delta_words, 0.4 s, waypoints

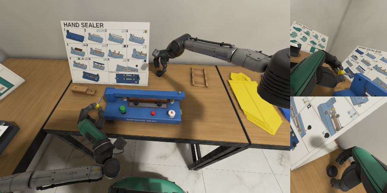R 78 443 541, 0 100 0, -43 0 90, 47, tips 15 16 124, 23 77 125, 7 77 125, -10 40 66, -22 39 59. L -192 401 257, -3 22 97, 86 50 -9, 7, tips 15 -37 124, 23 -60 125, 5 -59 125, -10 -43 56, -22 -41 51. Base. Head 4 43. Camera 495, -1 79 62, 100 1 0

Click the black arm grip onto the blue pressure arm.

R right 0 tipaway 0 open 1t500499500r500500499l500500500 L right 36 down 1 near 5 tipaway 7 ccw 1 close 7t500487495i499507497m501507497r500500500l501501501 E500499
